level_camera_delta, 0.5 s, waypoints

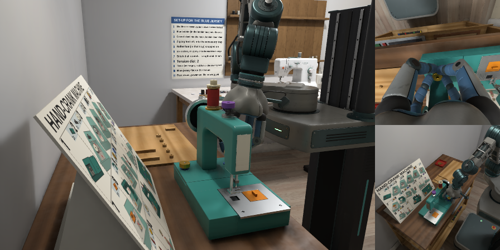R 119 243 673, -17 99 -3, -58 -12 -81, 20, tips 0 -13 153, 8 0 151, 0 27 157, -27 0 157. Base. Camera 324, 0 26 97, 100 0 0

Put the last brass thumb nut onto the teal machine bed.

R496506499500500500486t500502499i496500498m500484493r516500493
